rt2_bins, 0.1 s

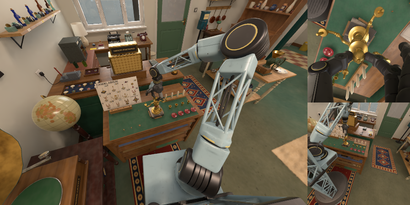R 648 80 240, 0 0 -100, 81 59 0, 23, tips 0 -24 175, 30 97 175, 0 22 177, -30 98 175. Base. Head -8 49. Camera 18 192 910, 65 -9 -75, -14 -99 0

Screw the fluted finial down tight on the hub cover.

0 128 128 129 127 129 90 242 128 128 128 128 128 128 128 128 128 128 128 128 128 128 128 128 128
